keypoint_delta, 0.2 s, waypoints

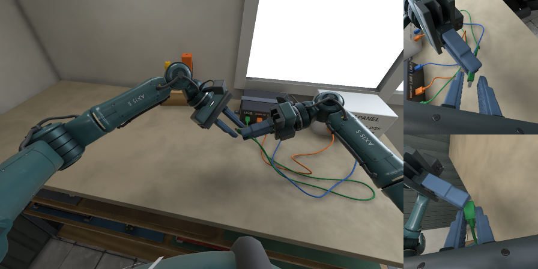R 122 336 375, -93 37 -6, 32 87 37, 16. L 96 330 389, 74 66 -15, -58 50 -65, 23. Base. Head 13 42. Camera 485, 0 67 74, 100 0 0

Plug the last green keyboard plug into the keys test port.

R505497498507518511497490500 L487488503 B500500500
